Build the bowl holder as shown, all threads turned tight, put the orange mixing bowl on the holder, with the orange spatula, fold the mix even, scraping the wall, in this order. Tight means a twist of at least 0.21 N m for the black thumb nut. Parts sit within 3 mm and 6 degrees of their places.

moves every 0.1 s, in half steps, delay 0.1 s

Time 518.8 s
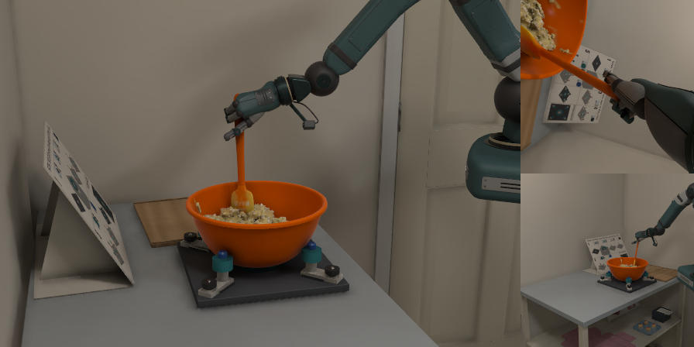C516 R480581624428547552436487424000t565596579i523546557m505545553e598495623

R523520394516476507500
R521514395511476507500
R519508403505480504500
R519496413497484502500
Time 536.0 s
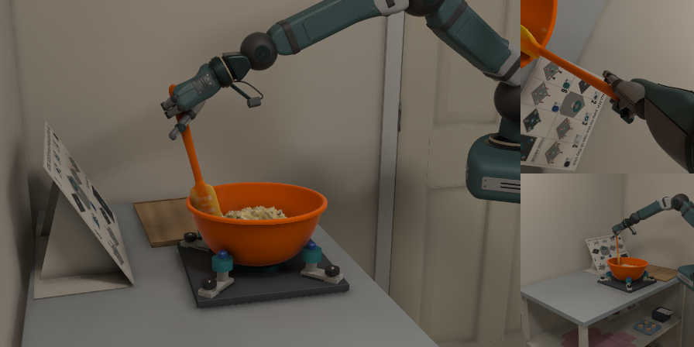C516 R449570592426551544453508412000t565596579i523546557m505545553e582510613

R518502392514476503500
R533498394512476504500
R547498398511476507500
R560498404508478509500
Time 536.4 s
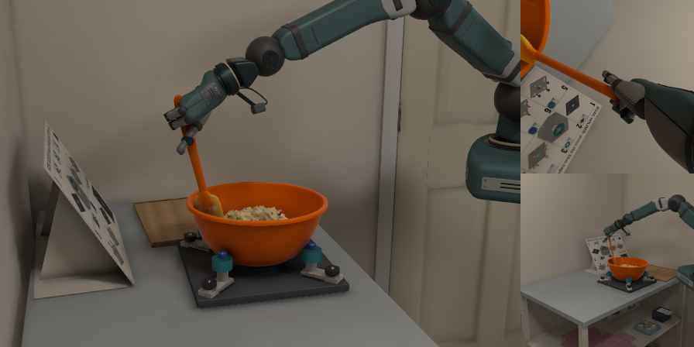C516 R453570570418545536468516407000t566596579i523546556m505545553e583511606

R570498409508478509500
R581496419507478512500
R591496431506480513500
R602496455503484512500
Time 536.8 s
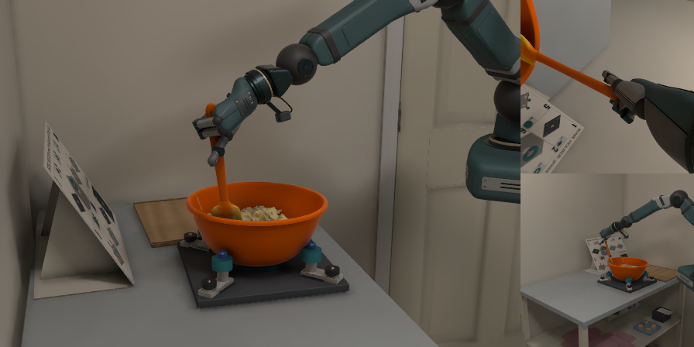C516 R468570552410536524482520404000t566596579i523546556m505545553e590505601

R610494476500486512500
R613496496497488514500
R611496508495490515500
R603498530494496513500
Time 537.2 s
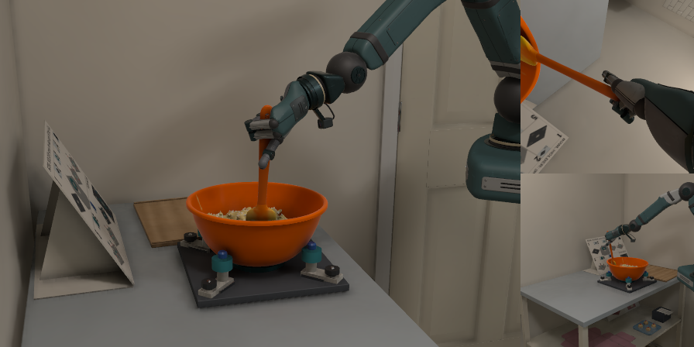C516 R491568548405527515490519402000t566595579i523546556m505545553e604496602

R594498552491500513500
R577498574487506510500
R558498593484512508500
R544502605482518504500m500503499
